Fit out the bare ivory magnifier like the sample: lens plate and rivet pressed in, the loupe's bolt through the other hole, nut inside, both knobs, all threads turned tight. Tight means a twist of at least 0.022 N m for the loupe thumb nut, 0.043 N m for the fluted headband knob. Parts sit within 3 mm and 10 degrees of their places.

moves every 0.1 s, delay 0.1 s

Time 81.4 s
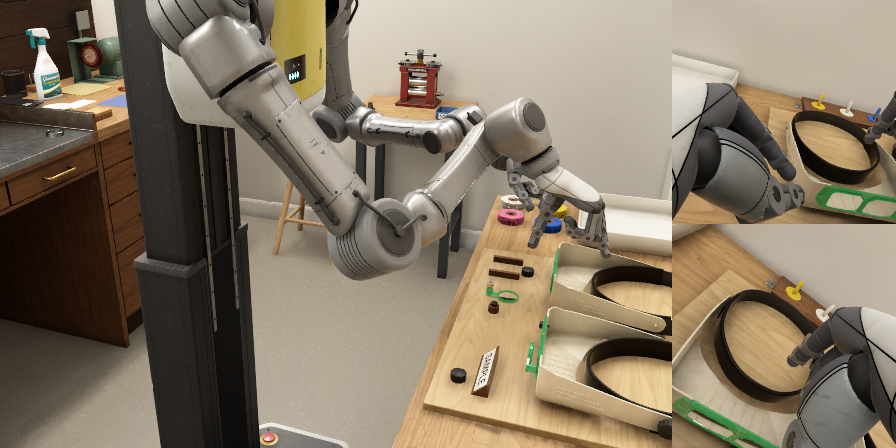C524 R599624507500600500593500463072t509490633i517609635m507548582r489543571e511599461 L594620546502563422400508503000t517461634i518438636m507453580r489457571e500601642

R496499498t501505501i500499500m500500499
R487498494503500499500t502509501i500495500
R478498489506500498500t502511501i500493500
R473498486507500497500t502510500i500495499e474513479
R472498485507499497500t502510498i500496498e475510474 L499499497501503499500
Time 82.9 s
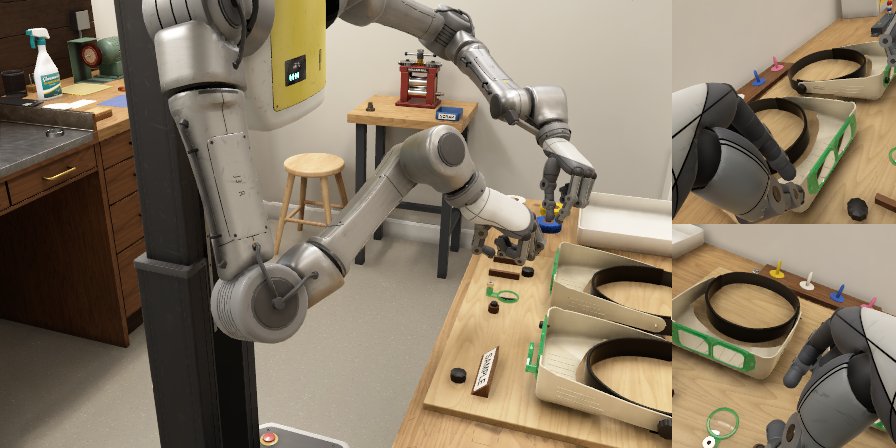C524 R566622492512594531593500464019t516526622i517575624m507547580r489543571e472611439 L601622535478594474452513587000t517461634i518438636m507453580r489457571e561554648

R479506490506500498500 L506498482519537488500
R483511491504500498500t500501500 L506499481519536488500
R489517494503499499500t500508498i501491497m500500498r500500498e479498493 L505499481518535487500
R493520497t500501500i499500500m499500500r500500499e485499495 L504502483517533488500
R497520499501500500500t500500501i499502501r500500501e490500499 L502509485514528490500
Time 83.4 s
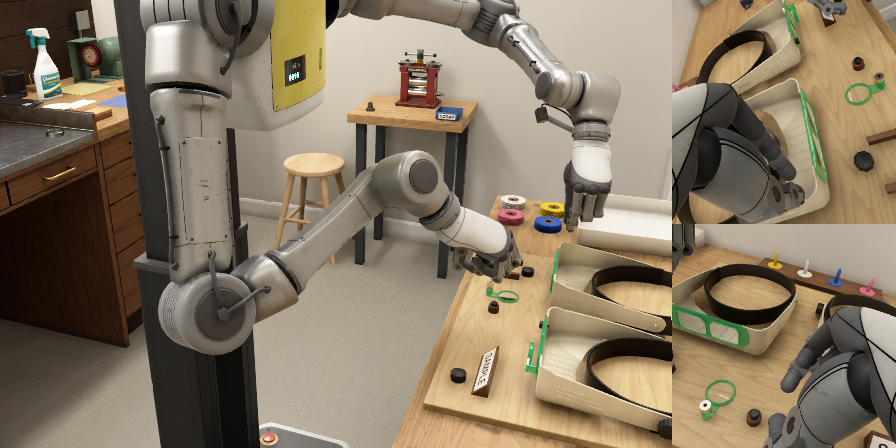C524 R558628489515591539594500465008t517532621i519567622m507547579r489543570e456611434 L606622528497599515514486598000t517461634i518438636m507452580r489457571e581543625

R498518500m500500501r500500501 L500516488511520493500
R499514500 L497522491506510496500
R499509500 L496523494502503498500
R499504500 L496520497
L498513498
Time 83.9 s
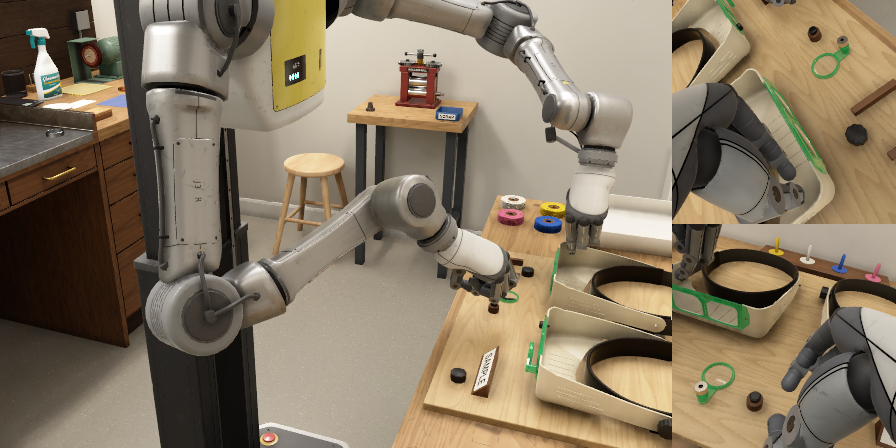C524 R558635488514591539594500465012t516530623i518571624m507547580r489543571e451612435 L606632523510596527535471589000t517461634i518438636m507452580r489457571e586546609

L498506499
hold
hold
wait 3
L500499501
hold
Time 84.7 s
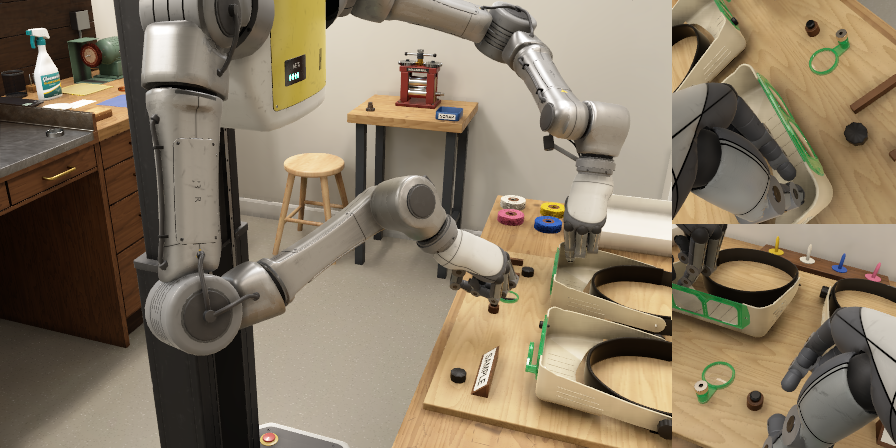C524 R558635488515591539594500465012t516530623i518571624m507547580r489543571e451612435 L606634523510596527535471589000t517461634i518438636m507452580r489457571e586549608

hold
hold
R503502503t500501500i500499500 L497499501
R508506507t501504499i501496499m500500499r500500499 L495499501
R513510512t500502500i500498500m499500500r500500501 L494499501
R515512514t500501500m500500501r500500501 L494499502500499500500
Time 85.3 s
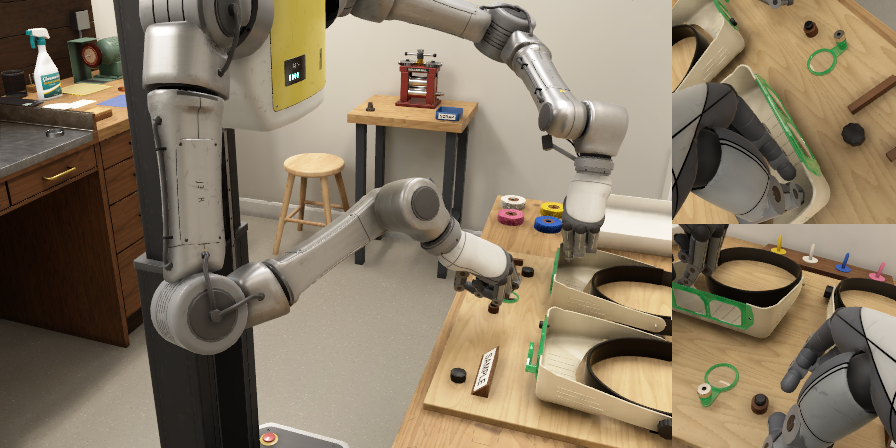C524 R560637490514591539594500465009t517533622i518568624m507547580r489543571e453612436 L605634523511596527535471589000t517461634i518438636m507452580r489457571e586549609

R512512510m500500501 L495499502
R506511506 L496499501
R501509502500500499500r500500499 L497499500
R499506500
R499503499
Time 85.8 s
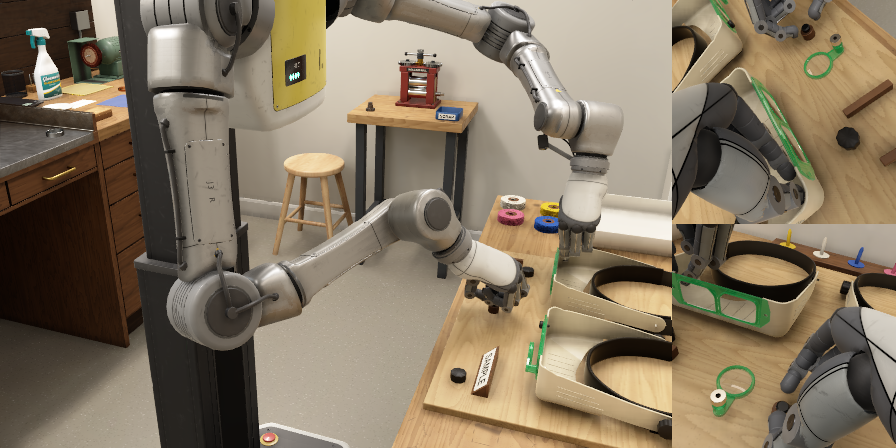C524 R565643494515591539594500465009t517533622i518569624m507547580r489543571e456614441 L604634524510596527534471589000t517461634i518438636m507452580r489457571e585549610

hold
hold
Rt500502500i500498500
Rt501505500i501494500
Rt501505500
Rt501505500i501494500
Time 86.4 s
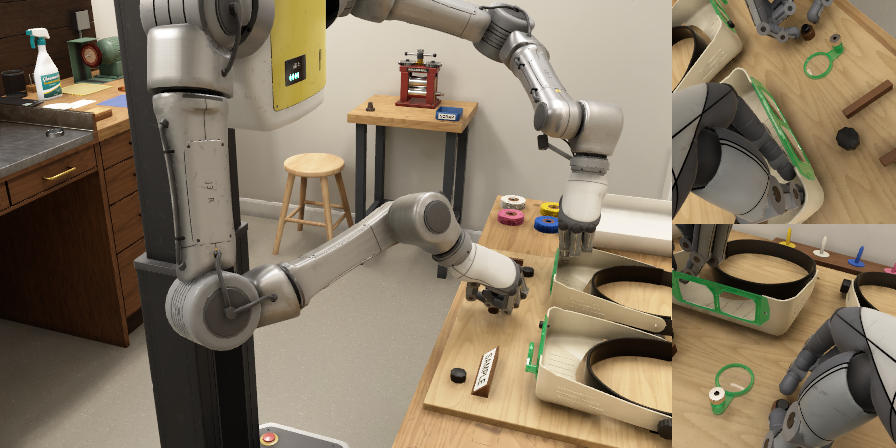C524 R565644494515591539594500465004t517536622i519565624m507547580r489543571e456614441 L604634524510596527534471589000t517461634i518438636m507452580r489457571e585549610

Rt501505500i501494500
Rt501505500i501494500
Rt500502500i500497499
Rt500503498i500496497m500500499
Rt501506497i501494496m500500496r500500497
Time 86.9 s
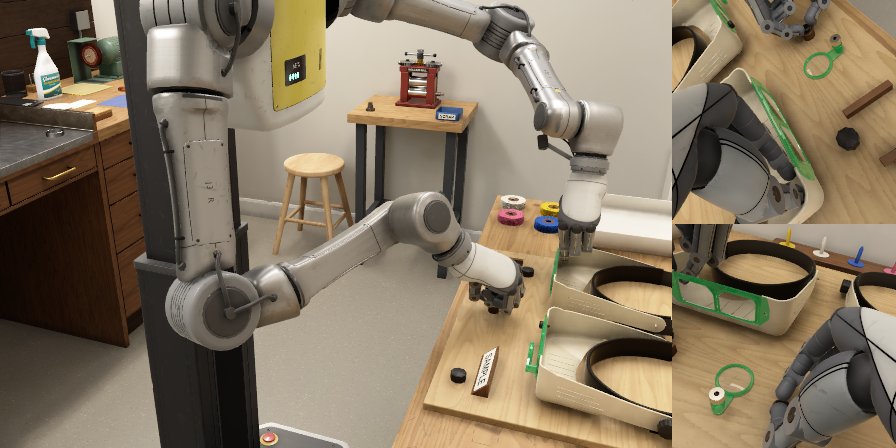C524 R565644494515591539594500465000t518540623i519561625m507547580r489543571e456614441 L604634524510596527534471589000t517461634i518438636m507452580r489457571e585549610

Rt501506498
Rm500500496r500500497
Rm500500497r500500497
Rm500500497r500500497
Rm500500497r500500497
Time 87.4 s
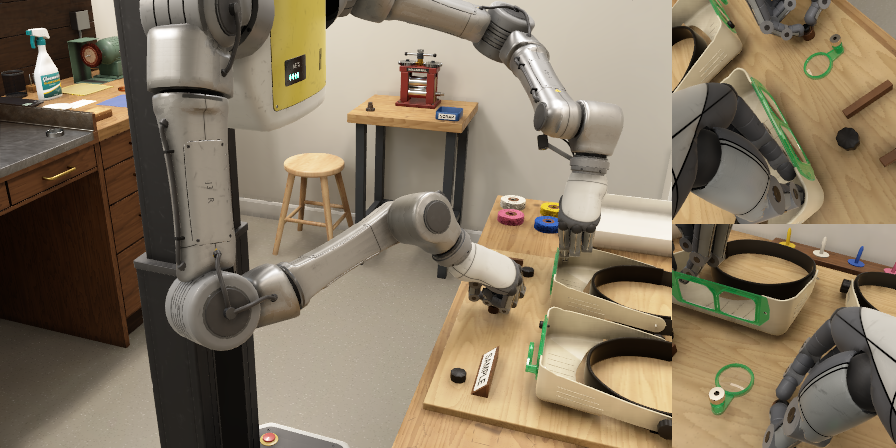C524 R565644494515591539594500465000t518540623i520561624m507547575r489543566e456614441 L604634524510596527534471589000t517461634i518438636m507452580r489457571e585549610

hold
Rm500500497r500501498
R499499500
R499498500
R499497500m500501499r500501499
R499496500
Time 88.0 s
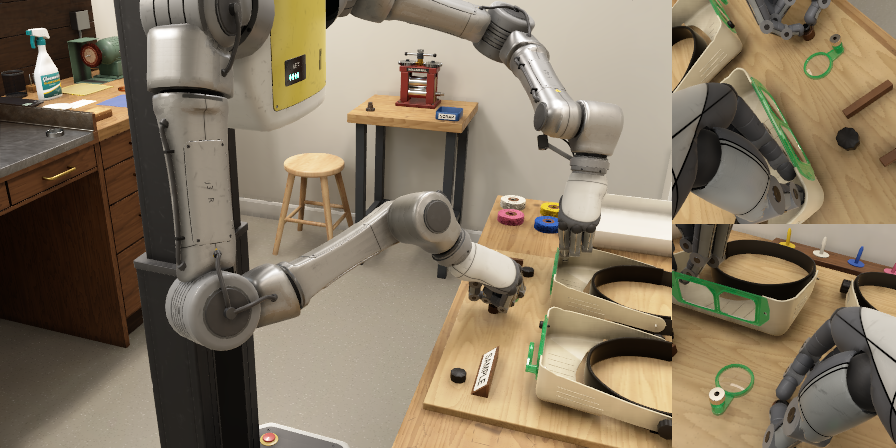C524 R565643494515591539594500465000t518540623i520561624m507547570r489545563e456614441 L604634524510596527534471589000t517461634i518438636m507452580r489457571e585549610

R499496500
R499495500
R499493500
R499489500e506498495
R499483500
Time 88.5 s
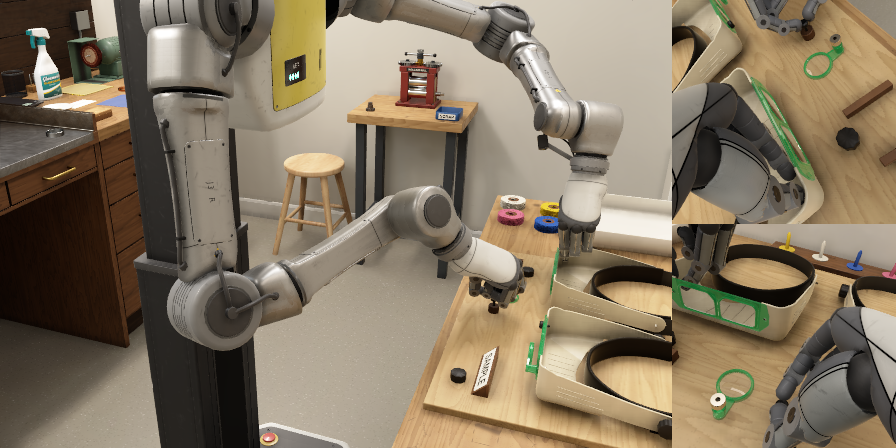C524 R565641494515591539594500465000t518540623i520561624m507548570r489545562e457614441 L604634524510596527534471589000t517461634i518438636m507452580r489457571e585549610

R499477501499499499500
R502474506495497495500
R506477513489493490500
R510484522481488483500e516499502
R513492528475484477500e516499502
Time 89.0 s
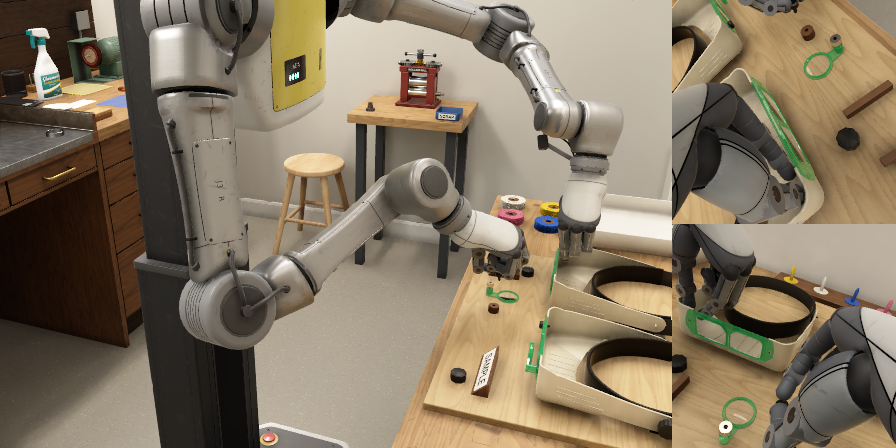C524 R567630497522593531595487472000t518540623i520561624m507548570r489545562e461613440 L604634524510596527534471589000t517461634i518438636m507452580r489457571e585549610

R514496530472483475500e515499503
R515498530472483474500e515498503
R515499530472482474500e516497501
R514499530473481474500e519496499
R514500529473481475500e523494497
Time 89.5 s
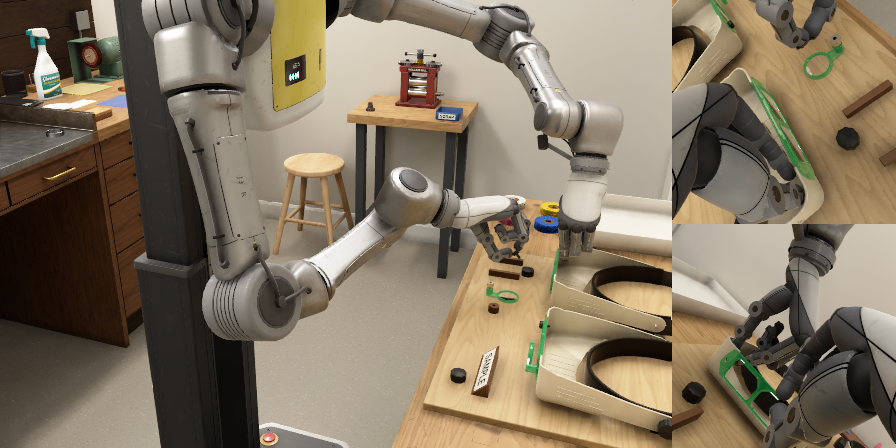C524 R577628511558582497581444518000t518540623i520561624m507548570r489545562e469613442 L604634524510596527534471589000t517461634i518438636m507452580r489457571e585549610

R515501528473482475500e528491496
R514501526474483476500e532488495
R513501523476484478500e535486493
R511501518481487483500e531486494
R508500512486490488500
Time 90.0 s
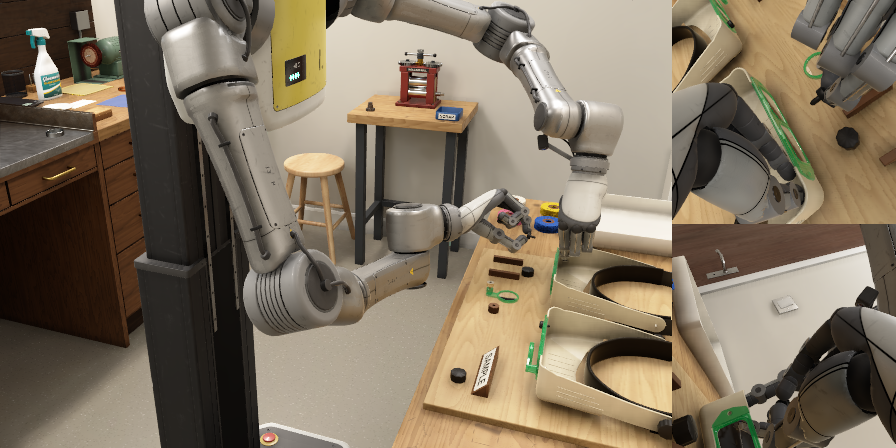C524 R585626524588546487542438566000t518540623i520561624m507548570r489545562e483608441 L604634524510596527534471589000t517461634i518438636m507452580r489457571e585549610

R505500508491493492500t501506497i500495497
R503499504494495494500
R501499502
hold
hold
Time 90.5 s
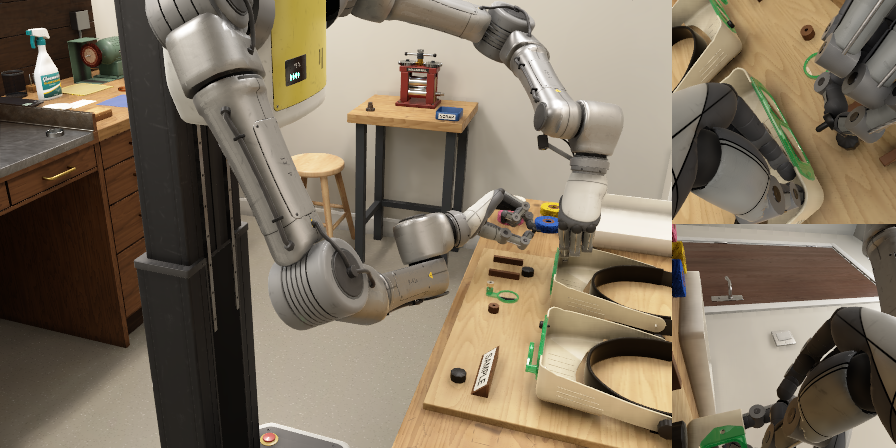C524 R588626528594534491529443577000t518540622i519561624m507548570r489545562e491604439 L604634524510596527534471589000t517461634i518438636m507452580r489457571e585549610

hold
R501505500490499503500
R505512501479498506500
R507518502470496508500e512497505
R509521503465496510500e528487504
R509520502465496510500e540479504
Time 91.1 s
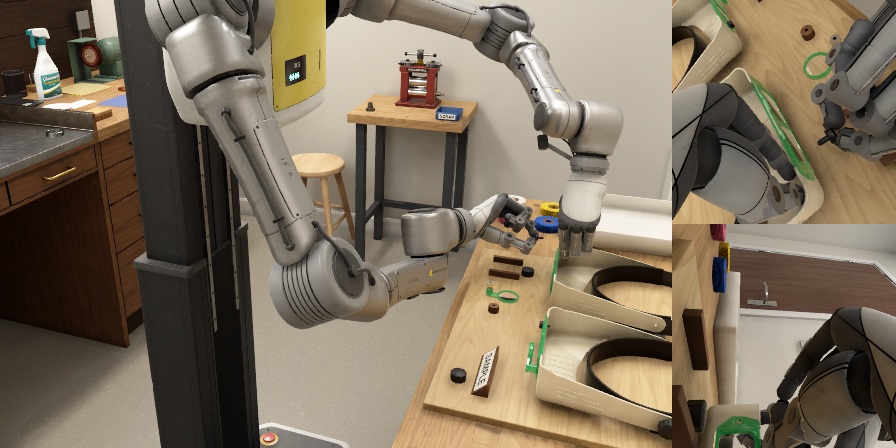C524 R590631528591538484530466589000t518540622i519561624m507548570r489545562e493604441 L604634524510596527534471589000t517461634i518438636m507452580r489457571e585549610

R508517502468496510500
R505511500475498509500
R504504499482499507500
R502500499488500505500
R501498498492500504500
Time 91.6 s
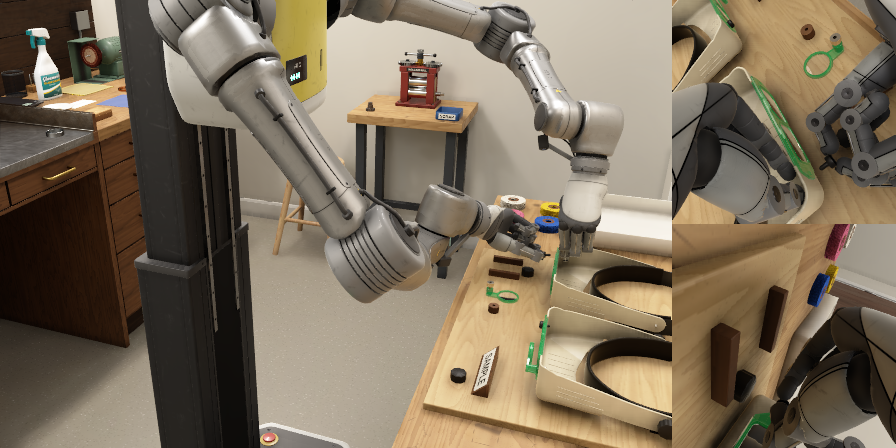C524 R595639528587539469526518595000t518540622i519561624m507548570r489545562e511594443 L604634524510596527534471589000t517461634i518438636m507452580r489457571e585549610

L498499499
hold
R499499500500501500500
hold
hold
